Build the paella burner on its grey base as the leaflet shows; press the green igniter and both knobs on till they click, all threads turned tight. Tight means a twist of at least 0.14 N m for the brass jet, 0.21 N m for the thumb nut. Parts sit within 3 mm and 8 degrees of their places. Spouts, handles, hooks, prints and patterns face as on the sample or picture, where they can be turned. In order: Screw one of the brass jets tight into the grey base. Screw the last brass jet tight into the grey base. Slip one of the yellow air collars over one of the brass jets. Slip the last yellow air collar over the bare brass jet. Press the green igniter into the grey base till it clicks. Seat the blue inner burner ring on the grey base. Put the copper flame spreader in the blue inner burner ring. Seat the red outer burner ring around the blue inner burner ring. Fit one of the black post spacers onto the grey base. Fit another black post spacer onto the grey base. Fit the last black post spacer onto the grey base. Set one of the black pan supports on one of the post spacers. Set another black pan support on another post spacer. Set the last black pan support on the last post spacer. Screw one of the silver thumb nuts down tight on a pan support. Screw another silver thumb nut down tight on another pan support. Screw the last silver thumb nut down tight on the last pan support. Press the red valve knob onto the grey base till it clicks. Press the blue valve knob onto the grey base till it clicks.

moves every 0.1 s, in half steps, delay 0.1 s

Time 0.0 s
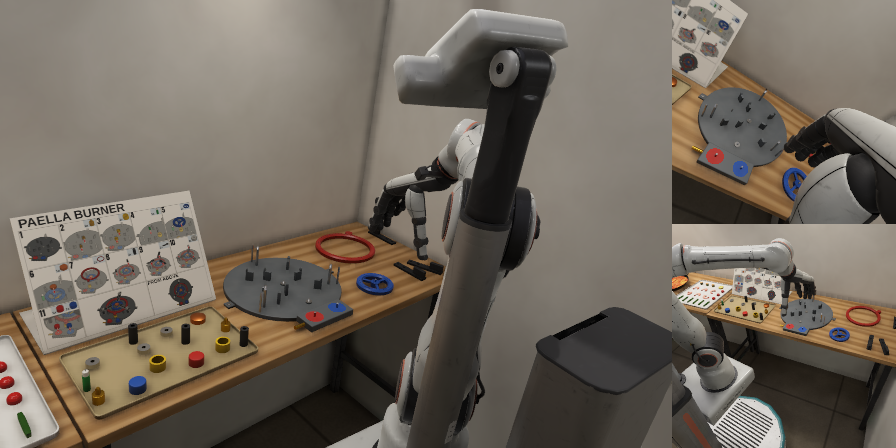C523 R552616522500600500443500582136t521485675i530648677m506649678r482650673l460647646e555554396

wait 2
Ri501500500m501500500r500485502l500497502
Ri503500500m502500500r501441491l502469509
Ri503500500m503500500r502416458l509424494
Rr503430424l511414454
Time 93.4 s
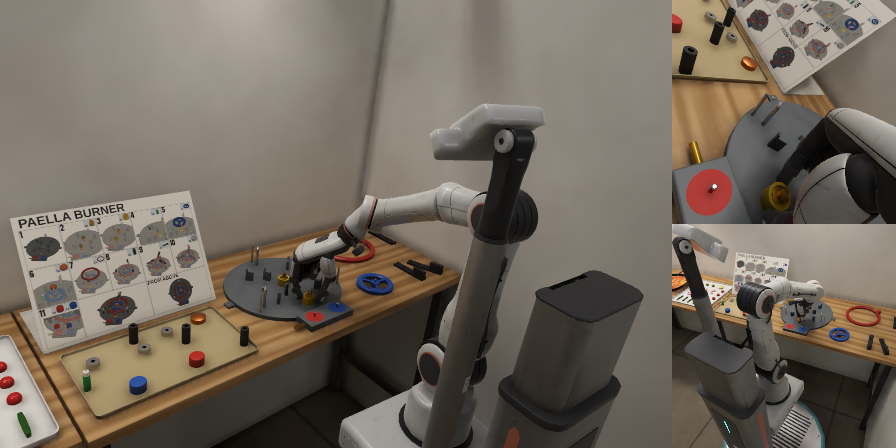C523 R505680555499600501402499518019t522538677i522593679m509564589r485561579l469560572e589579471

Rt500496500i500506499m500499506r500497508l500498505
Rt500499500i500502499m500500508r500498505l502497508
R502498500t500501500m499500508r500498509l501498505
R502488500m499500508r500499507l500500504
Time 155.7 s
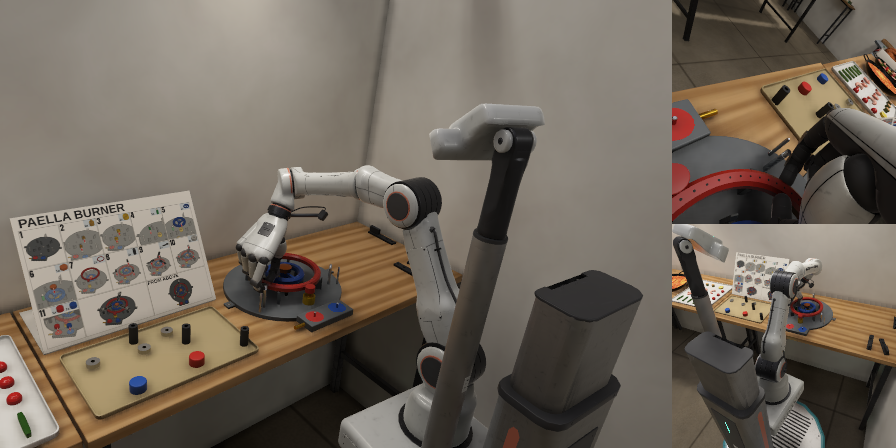C523 R475677555498600505457504410002t524549655i527581657m509564589r486561579l469559572e555590510

R502500498514500495500t501520488i502482490r499502498
R502500496517500492500t501516491i503486493
R502502496519500490500t500512493i502489495r500501499
R500502498519502492500t500512493i502490496
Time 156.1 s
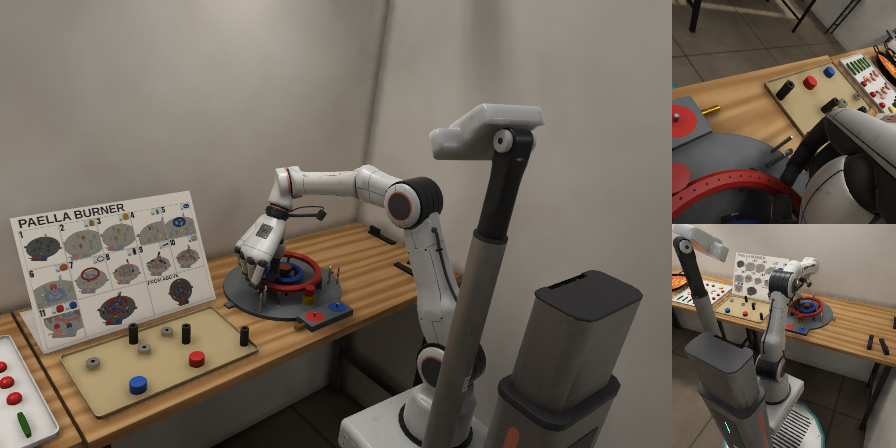C523 R475678555502599512457512411003t524548655i526581657m509565588r485562578l468560571e555589508

R500498498516502495500t500511493i501492496m500500501r500500501
R502498498510500497500i501492497l501499501
Rt500511494
Ri501493497
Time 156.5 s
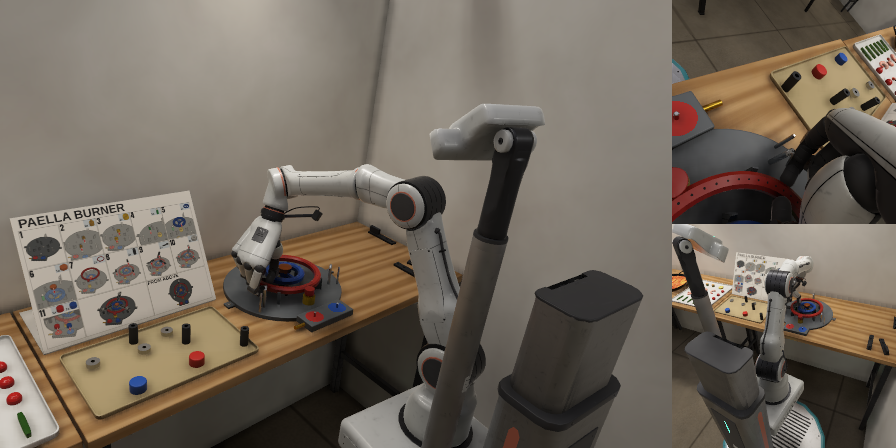C523 R475679555506597522457522413006t523546655i526582657m509565588r486562579l468560571e555588504

R502500500502500498500
Rt501510495
hold
R502502500498500500500t501508497i501495498
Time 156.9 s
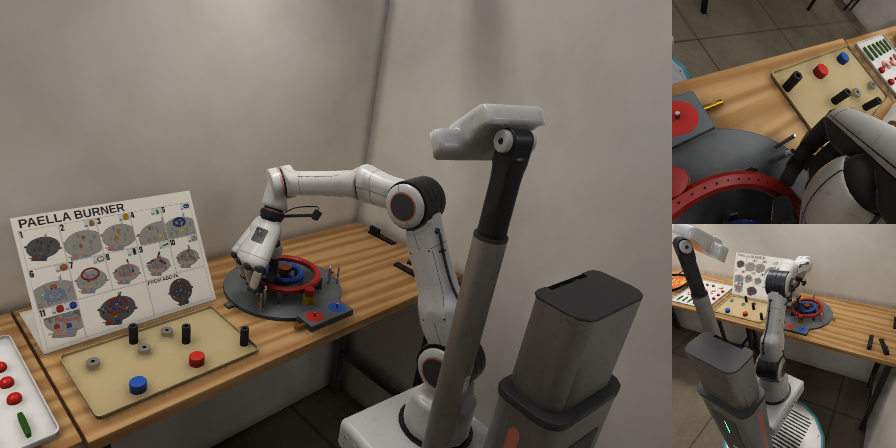C523 R475679555507597522457523412005t523547655i525582657m509565589r486562579l469559572e555588504

R502500500t500503499i500498499
Rt500499500i500501500
Ri500501500
Rt500498500i500502500
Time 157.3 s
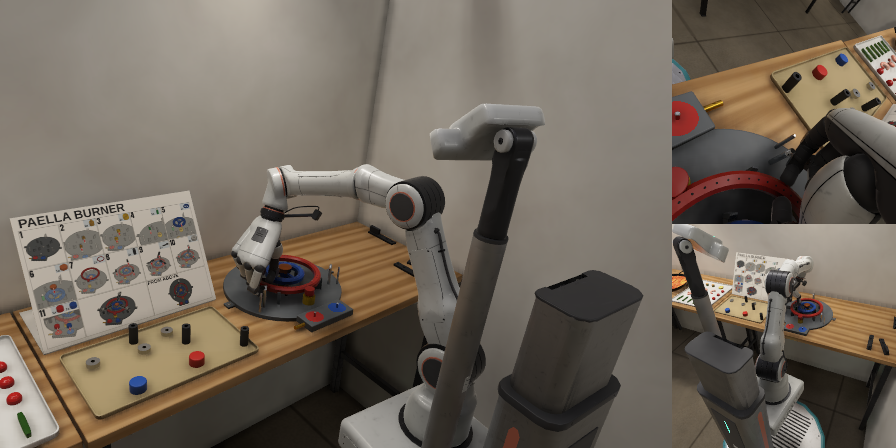C523 R475679555507598521457522412007t523546655i525583657m509565589r486562579l469559572e555588505

Rt500497500i500503500
Rt500494500i499507500m500499503r500499502l500499502
Ri499507500m500498509r500500505
Rt501498500i499505499m500497510r500498506l501497507
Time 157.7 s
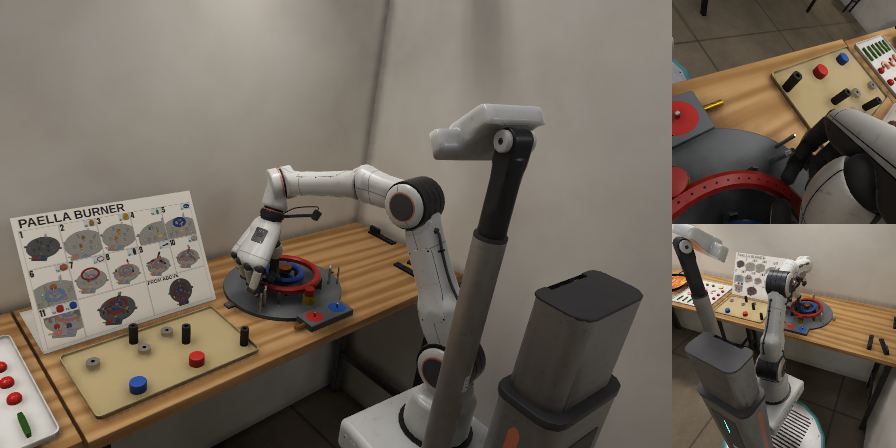C523 R475679555507597521457522412012t523542655i525586657m509564589r486562580l469559572e555588505

Rt501501500m500498510r500497509l501499504
R504494500m500500508r500497507l501498508
R504484498t501502500r500499503
R502470498r500500503l501499505
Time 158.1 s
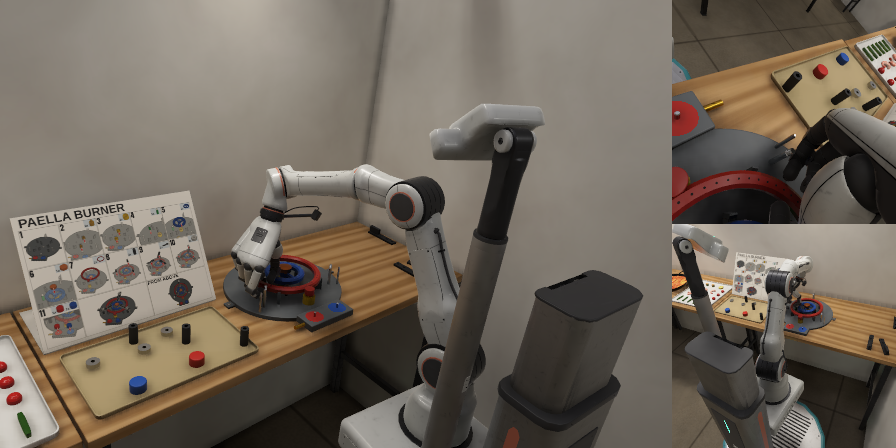C523 R475679555507597521458522412014t524541655i524592656m509561602r486558589l469557579e555588505

R502448500m500500502r500500503
R496434500l501500502
R480436504r500499502
R466452505
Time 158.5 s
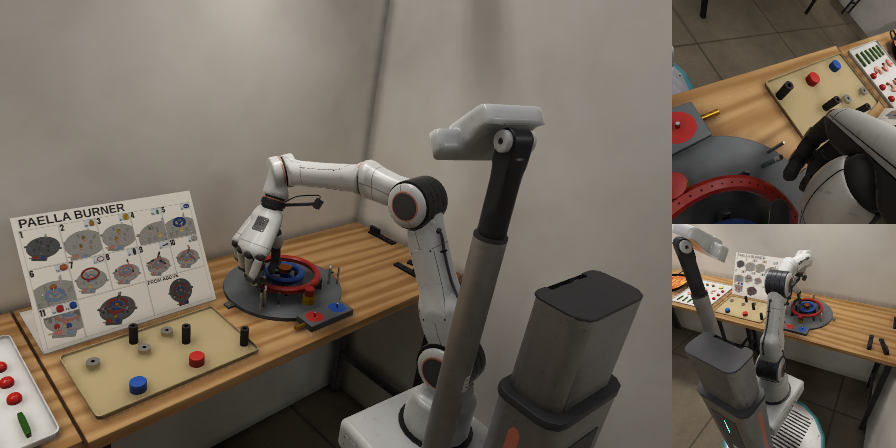C523 R475669555507597521457522412013t525542655i524592656m509562605r486558593l470556584e556587504

R468474505500502500500
R478492504t500499500
R490498501
R498500500
